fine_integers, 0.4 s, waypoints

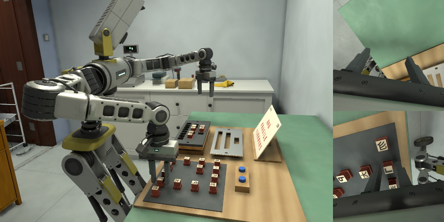R 344 -363 37, 0 0 -100, -100 8 0, 32. L 455 323 153, 0 0 -100, 70 -71 0, 80. Base. Camera 505 -1027 448, -19 94 -28, 98 18 -5
34403,-36286,3739,-21257,23122,-56,3222,45533,32333,15306,-29034,-11926,-4,8000,0,0,0

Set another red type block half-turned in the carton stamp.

34424,-36263,3761,-21257,23117,-59,1022,45535,32343,15298,-29030,-12063,-63,8000,-2,-2,-3
